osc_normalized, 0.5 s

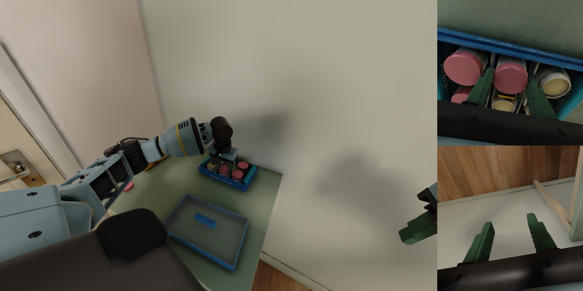R 496 -128 541, 14 4 -99, -24 97 0, 50. L 565 360 376, 16 2 -99, -17 99 -1, 47. Base. Head 41 32. Camera 181 59 802, 64 56 -53, 66 -75 0

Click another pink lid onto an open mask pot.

[0.000, 0.000, 0.000, 0.000, 0.000, 0.000, 0.10, 0.001, 0.003, 0.070, 0.000, 0.000, 0.000, 0.33, 0.000, 0.000, 0.000, 0.000, 0.000]
